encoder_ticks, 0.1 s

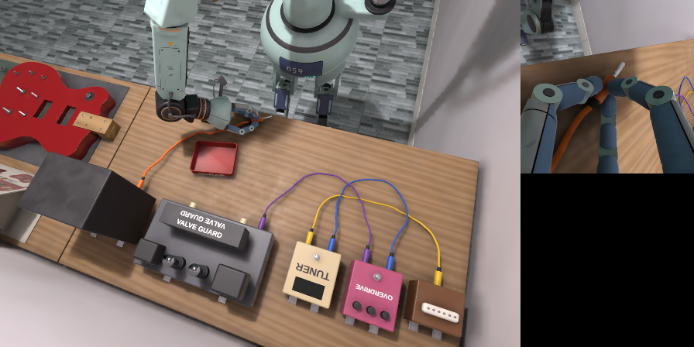R joints 35 47 103 -149 -77 70, 308 -98 27, -29 76 -58, 70 59 41, 10, tips 0 -14 146, 8 5 145, -12 9 147. Torso joints 284. Base. Camera 756 121 811, -33 -19 -93, -23 97 -12
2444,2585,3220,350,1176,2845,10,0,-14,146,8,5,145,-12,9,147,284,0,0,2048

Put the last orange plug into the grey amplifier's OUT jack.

2459,2588,3217,395,1157,2862,0,0,-11,145,9,5,145,-9,4,144,284,0,0,2048
